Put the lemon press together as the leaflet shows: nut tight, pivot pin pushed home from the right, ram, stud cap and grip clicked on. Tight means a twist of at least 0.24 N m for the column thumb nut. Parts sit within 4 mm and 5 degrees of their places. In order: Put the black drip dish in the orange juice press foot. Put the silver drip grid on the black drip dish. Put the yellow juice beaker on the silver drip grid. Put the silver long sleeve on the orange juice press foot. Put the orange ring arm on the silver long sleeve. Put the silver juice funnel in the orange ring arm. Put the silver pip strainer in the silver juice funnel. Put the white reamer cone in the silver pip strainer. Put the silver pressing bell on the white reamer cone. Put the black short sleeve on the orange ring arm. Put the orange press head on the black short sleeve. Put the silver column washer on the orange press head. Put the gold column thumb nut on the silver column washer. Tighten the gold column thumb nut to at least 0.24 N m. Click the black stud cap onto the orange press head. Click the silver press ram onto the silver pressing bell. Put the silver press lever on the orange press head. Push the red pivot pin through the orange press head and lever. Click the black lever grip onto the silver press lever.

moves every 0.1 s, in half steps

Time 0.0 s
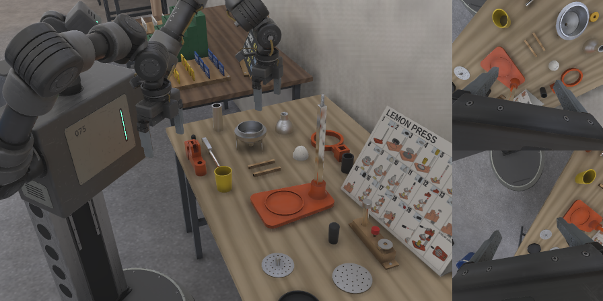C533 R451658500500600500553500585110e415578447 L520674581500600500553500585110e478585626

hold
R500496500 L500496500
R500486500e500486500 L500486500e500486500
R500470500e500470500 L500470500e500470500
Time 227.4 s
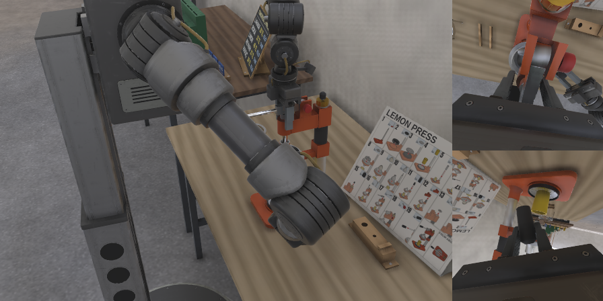C533 R532705508514542590411545493028e524630402 L528671540500600500531500405049e527572593

R428438509510490464500
R427438511510492464500
R429438511510494464500
R429438511510494464500
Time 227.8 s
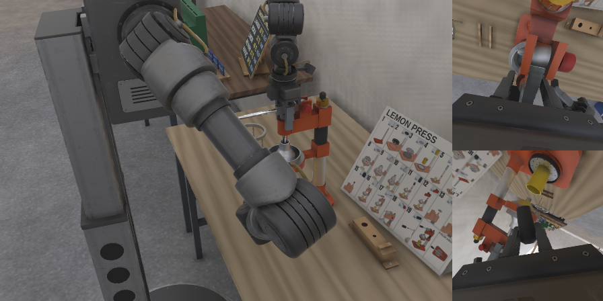C533 R517692509519532593427567491028e518632397 L528671540500600500531500405049e527572593

R429438511508494464500e472520491
R429436511508496462500e471524495
R428438509508496462500
R426438509508496462500
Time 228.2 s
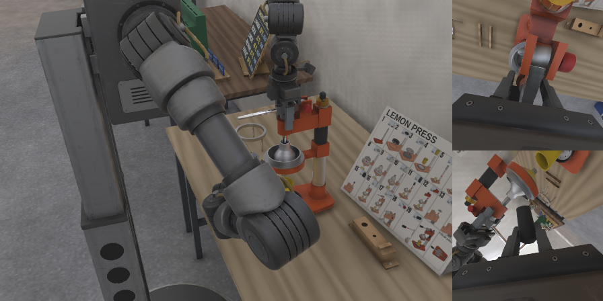C533 R502679511523522595447585493028e511637395 L528671540500600500531500405049e526572593

R426438509508498462500
R429438513508498462500
R439442521505500460500
R451446535505500460500
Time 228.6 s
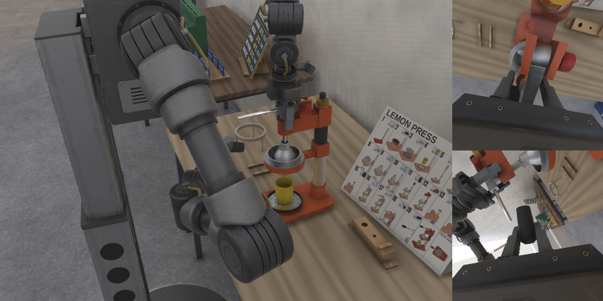C533 R488666514526511596473596496028e500644396 L528671540500600500531500405049e527572593

R471458556506500462500e477554555
R488470569506502464500e492554570
R499480563503502471500
R502488544503502481500
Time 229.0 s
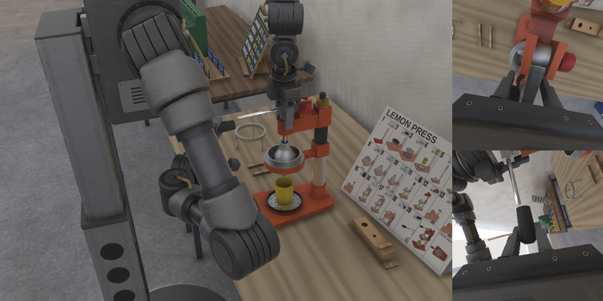C533 R484659526529501596497600500028e497655408 L528671540500600500531500405049e526572593

R500494522
hold
hold
hold
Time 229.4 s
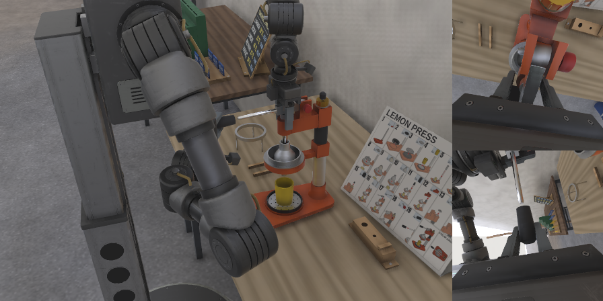C533 R484659529529499596501600501028e497657411 L528671540500600500531500405049e527572593

hold
L500500500500500500460
L500500498500500500460
R500500500500500498500 L500500498500500500460
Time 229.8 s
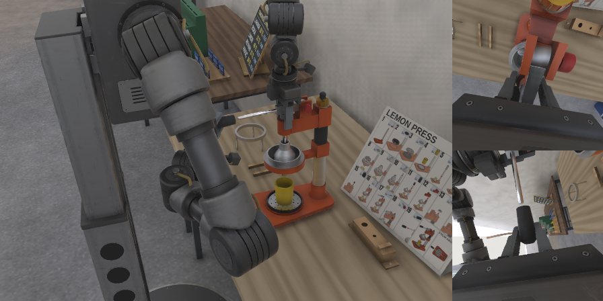C533 R484659529529499596500600501028e497656411 L528671540500600500531500405040e527572593

L500500498500500500490
L500500498500500500490
L500500498500500500490
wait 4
R504498499500500502500 L500500500
